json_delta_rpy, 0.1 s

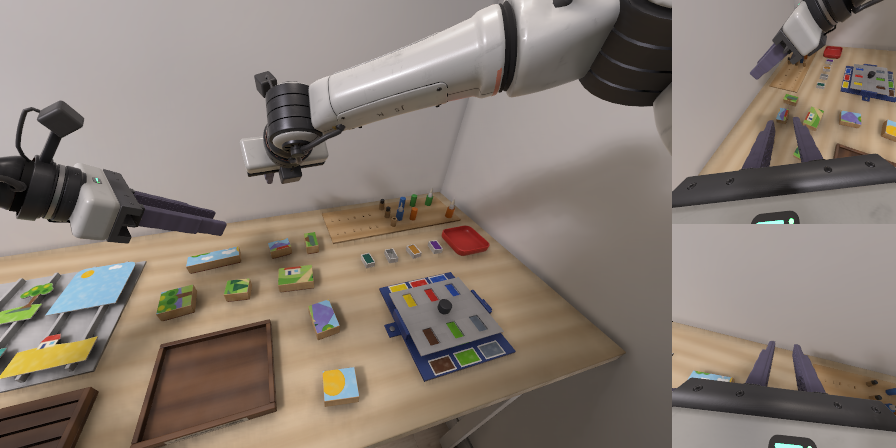R 654 2 1024, 76 14 -64, 17 -99 -1, 33. L 526 122 1013, 41 -65 -64, -85 -53 0, 34. Base. Head -12 38. Camera 155 -18 1269, 77 -16 -62, -21 -98 0

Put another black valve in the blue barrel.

{"base": {"forward": 0.0, "left": 0.0, "turn_left": -2.7}}
